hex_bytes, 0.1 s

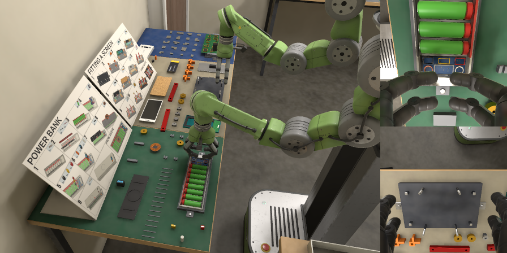R 157 761 1150, 0 100 0, -15 0 -99, 126, tips 18 -74 147, 18 74 147, -18 74 147, -18 -74 147. L 51 867 748, 0 100 0, -98 0 17, 14, tips 18 14 130, 18 -15 130, -18 -15 130, -18 15 130. Base. Camera 899, 1 69 72, 100 -1 0

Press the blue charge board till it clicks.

8008008008008008000008008008008008008008008008008008008008017FF82980580A80DE43800800800800800800800800800800800800800800800
